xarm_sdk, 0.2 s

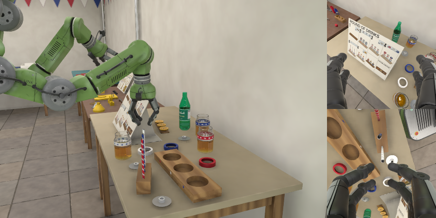R 537 -44 234, 6 13 -99, -91 41 0, 24, tips 18 -20 147, 18 20 147, -18 20 146, -18 -20 147. L 480 308 417, 63 44 -64, 58 -82 0, 126, tips 18 74 147, 18 -74 147, -18 -74 147, -18 74 147. Base. Camera 275 -1035 543, 31 92 -25, 95 -33 -1
right.set_servo_cartesian([536.6, -43.6, 234.4, -179.9, 8.1, -114.2])
right.set_gripper_position(163)
right.move_thumb(18.4, -20.3, 146.6)
right.move_index(18.4, 20.0, 146.5)
right.move_middle(-18.4, 19.8, 146.4)
right.move_ring(-18.4, -20.1, 146.5)
left.set_servo_cartesian([479.7, 307.5, 417.1, 179.8, -50.2, 35.3])
left.set_gripper_position(850)
left.move_thumb(18.4, 74.0, 146.6)
left.move_index(18.4, -74.0, 146.6)
left.move_middle(-18.4, -74.1, 146.5)
left.move_ring(-18.4, 74.1, 146.5)
base.move(0.0, 0.0, 0.0)

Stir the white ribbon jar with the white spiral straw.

right.set_servo_cartesian([539.7, -42.6, 232.8, -180.0, 7.9, -114.2])
right.set_gripper_position(162)
right.move_thumb(18.4, -20.4, 146.7)
right.move_index(18.4, 19.6, 147.0)
right.move_middle(-18.4, 20.1, 146.5)
right.move_ring(-18.4, -19.8, 147.0)
left.set_servo_cartesian([483.4, 308.7, 415.3, 179.8, -50.1, 35.3])
base.move(0.3, 0.0, 0.0)
